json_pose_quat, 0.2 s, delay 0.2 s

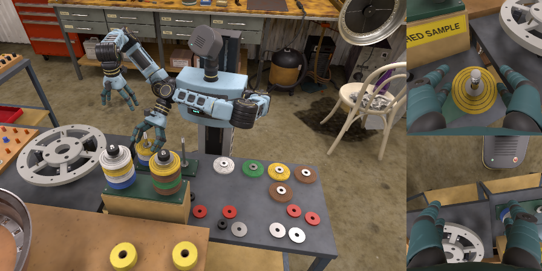R 329 -316 984, 0 0 -100, 0 100 0, 112, tips 19 -66 131, 19 66 131, -19 66 131, -19 -66 131. L 450 -152 903, 74 -20 -64, -27 -96 0, 86, tips 19 52 131, 19 -51 131, -19 -50 131, -19 50 131. Base. Camera 1088 274 1610, -71 -21 -67, -29 96 1
{"right": {"position": [0.329, -0.316, 0.984], "rotation": [0.001, 0.000, -1.000, -0.001], "gripper": 0.112, "thumb": [0.019, -0.066, 0.131], "index": [0.019, 0.066, 0.131], "middle": [-0.019, 0.066, 0.131], "ring": [-0.019, -0.066, 0.131]}, "left": {"position": [0.450, -0.152, 0.903], "rotation": [0.056, 0.898, -0.123, 0.420], "gripper": 0.086, "thumb": [0.019, 0.052, 0.131], "index": [0.019, -0.051, 0.131], "middle": [-0.019, -0.050, 0.131], "ring": [-0.019, 0.050, 0.131]}, "base": [0.000, 0.000, 0.000]}

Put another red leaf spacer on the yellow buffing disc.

{"right": {"rotation": [0.001, 0.000, -1.000, 0.000]}, "left": {"position": [0.451, -0.152, 0.901], "rotation": [0.056, 0.898, -0.123, 0.419], "gripper": 0.097, "thumb": [0.019, 0.057, 0.131], "index": [0.019, -0.057, 0.131], "middle": [-0.019, -0.056, 0.132], "ring": [-0.019, 0.057, 0.132]}}
